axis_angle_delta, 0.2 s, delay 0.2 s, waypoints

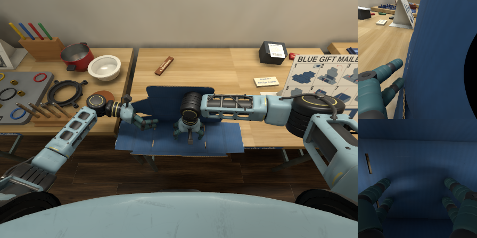R 389 -42 16, 0 0 -100, 0 100 0, 86, tips 18 -51 131, 19 51 131, -19 52 131, -19 -51 131. L 434 96 90, -6 -95 -29, -99 3 13, 46, tips 18 31 131, 19 -31 131, -19 -30 131, -19 31 131. Base. Head 0 60. Camera 116 0 633, 49 0 -87, -1 -100 0

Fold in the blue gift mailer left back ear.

right position: 0.0 -0.1 -1.2; rotation: -0.74 -0.03 -0.67 0.5; gripper: 8.9; thumb: 0.0 -0.1 0.0; index: 0.0 0.2 0.0; middle: 0.0 0.1 0.0; ring: 0.0 0.0 0.1
left position: -1.4 0.3 -1.3; rotation: -0.02 -0.95 -0.31 19.7; gripper: 4.6; thumb: 0.0 0.0 0.0; index: 0.0 0.0 0.0; middle: 0.0 0.8 -0.2; ring: 0.0 0.0 0.0
base: 0.0 0.0 0.0
head: -0.3 0.0
